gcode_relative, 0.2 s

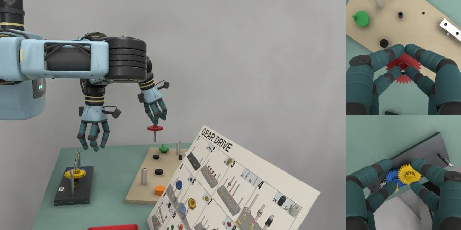R 273 -1 154, -2 -1 -100, -53 -85 2, 23, tips 19 -22 130, 19 18 130, -19 18 130, -19 -18 130. L 523 170 206, 36 10 -93, 27 -96 0, 0, tips 19 9 130, 19 -6 129, -19 -10 131, -19 10 131. Base. Camera 275 -947 424, 26 95 -17, 97 -26 3

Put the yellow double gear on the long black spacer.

T1 G91 G1 X51.2 Y-17.1 Z3.3 A0.2 B-0.1 C-0.3 S27.0
T1 M100 (thumb) 0.0 -0.9 1.0
T1 M100 (index) 0.0 2.7 0.3
T1 M100 (middle) 0.0 2.6 0.5
T1 M100 (ring) 0.0 -2.6 0.5
T2 G91 G1 X0.2 Y-0.6 Z0.0
T2 M100 (thumb) 0.0 -2.8 -1.3
T2 M100 (index) 0.0 3.0 -1.2
T2 M100 (middle) 0.0 2.8 -2.0
T2 M100 (ring) 0.0 -3.1 -1.3
